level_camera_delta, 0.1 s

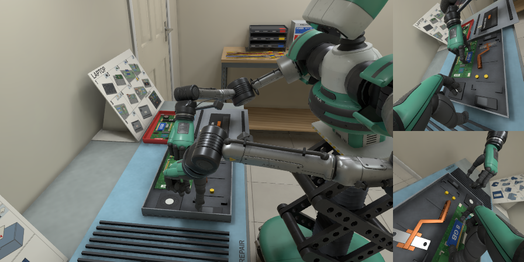R -37 496 718, -2 100 -1, -11 -1 -99, 40, tips 16 10 116, 14 86 117, 6 45 62, -10 43 56, -22 42 51. L -21 451 516, 2 100 0, 53 -1 -84, 46, tips 15 -16 125, 24 -77 125, 6 -78 125, -10 -40 66, -22 -39 60. Base. Camera 1330, -1 47 88, 100 2 0

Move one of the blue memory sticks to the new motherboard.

R497479510500500500499t499499500i500500500m500499504r500498502l500499501 L500500500500500500501t500500500i500500500m500500500r501500500l501500500 B500500500
